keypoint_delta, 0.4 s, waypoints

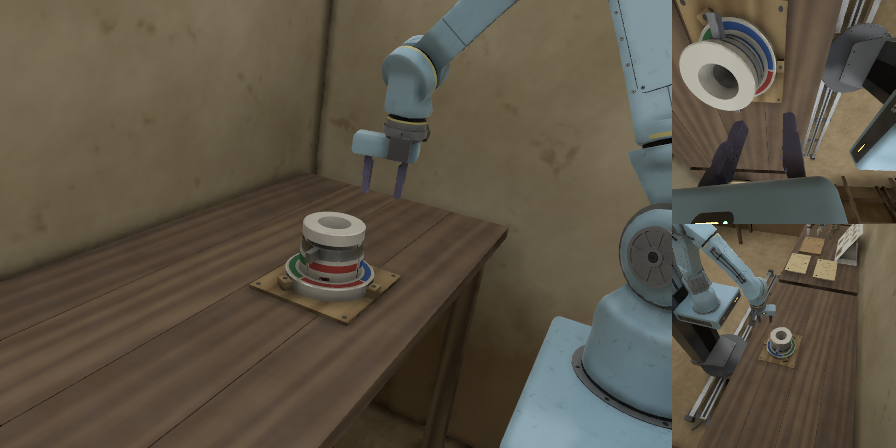R 125 269 862, -2 100 0, 97 2 -25, 42. Base. Camera 1238, 4 37 93, 99 -10 0

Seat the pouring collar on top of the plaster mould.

R508496492499501500499501500
